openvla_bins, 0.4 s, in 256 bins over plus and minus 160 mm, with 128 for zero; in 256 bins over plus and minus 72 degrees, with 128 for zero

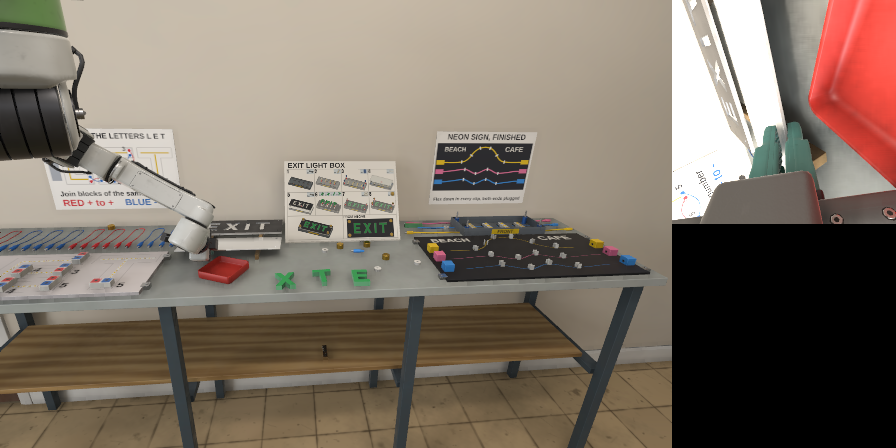R -404 81 1158, -10 22 97, 4 98 -21, 9. Base. Camera 537, 2 -93 -36

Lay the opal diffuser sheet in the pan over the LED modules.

128 97 124 128 128 128 0 128 128 128
